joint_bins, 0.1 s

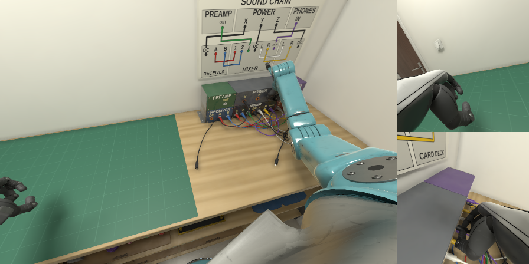R joints 41 45 16 68 2 -90 89, 488 -708 93, 43 -3 -90, -41 -90 -17, 0, tips 17 37 105, 19 57 107, 7 45 63. L joints 31 54 -31 130 17 -69 78, 525 242 119, 38 -28 -88, -90 -32 -29, 12, tips 17 -28 107, 17 -66 108, 6 -44 74. Torso joints 272. Base. Head -33 45. Camera 150 -45 509, 59 -39 -71, -55 -84 0

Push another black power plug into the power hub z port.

127 128 129 129 128 128 128 0 125 118 134 126 138 134 128 128 128 128 128 128 128 128 128 128 31 128 128 128 128 128 128 128 128 128 128 128 128 128 128 128
